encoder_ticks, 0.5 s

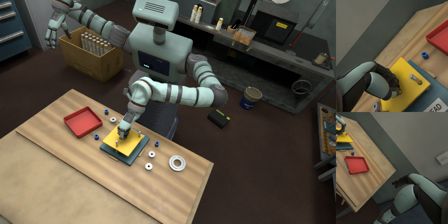R joints 130 107 -64 119 -115 115 -173, 438 -316 264, 0 0 -100, 100 0 0, 81, tips 13 -10 103, 18 89 104, 3 90 105. L joints 112 57 -74 100 97 -92 93, 620 89 90, 0 0 -100, -100 10 0, 10, tips 13 -26 105, 21 -48 106, 5 -49 105. Torso joints 114. Base. Camera 1004 312 740, -66 -13 -74, -36 92 16
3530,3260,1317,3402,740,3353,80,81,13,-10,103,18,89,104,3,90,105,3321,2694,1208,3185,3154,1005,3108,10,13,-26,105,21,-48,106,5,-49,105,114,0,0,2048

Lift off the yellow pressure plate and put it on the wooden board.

3530,3261,1317,3403,741,3354,80,81,13,-10,103,18,89,104,3,90,105,3369,2698,1222,3158,3219,967,3092,0,14,-40,101,19,-41,103,5,-43,102,114,0,0,2048
